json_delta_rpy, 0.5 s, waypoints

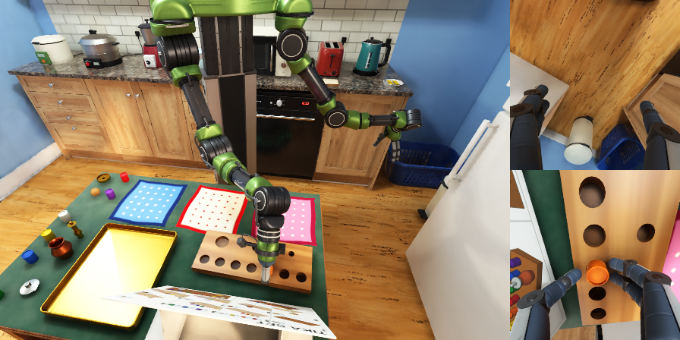R 711 -107 845, -4 4 -100, -89 46 5, 39, tips 0 -28 144, 12 28 146, -12 28 147. L 253 740 772, 0 0 -100, -100 0 0, 126, tips 0 75 145, 12 -74 147, -12 -74 147. Base. Camera 1066 -264 1534, -74 25 -63, 32 95 0

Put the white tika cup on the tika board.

{"right": {"position": {"x": 0.6, "y": 0.0, "z": 16.8}, "rotation": {"roll": -0.7, "pitch": -0.7, "yaw": 0.0}, "grip": 0.34, "thumb": {"thumb_x": 0.0, "thumb_y": -2.7, "thumb_z": 0.3}, "index": {"index_x": 0.0, "index_y": 1.4, "index_z": -0.1}, "middle": {"middle_x": 0.0, "middle_y": 1.4, "middle_z": -0.1}}, "left": {"position": {"x": -0.1, "y": 0.0, "z": -0.1}, "rotation": {"roll": 0.1, "pitch": -0.1, "yaw": 0.0}}}
